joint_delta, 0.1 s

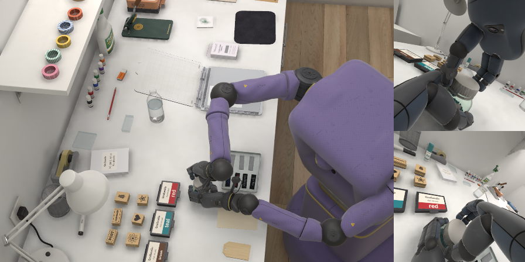R joints 121 24 -104 82 81 -114 143, 635 -232 85, 1 0 -100, -1 -100 0, 55, tips 17 5 105, 26 75 106, 7 75 106. L joints 75 -8 -67 63 41 -23 81, 634 -243 38, -12 -91 -39, -99 15 -5, 45, tips 17 -9 105, 26 -69 107, 7 -69 107. Torso joints 133. Camera 1205 649 1729, -33 -51 -79, -80 59 -5

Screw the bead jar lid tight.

R512500483510504516489499t500500500i500500500m500500500 L499500498496501505497485t496471494i500524493m500514497
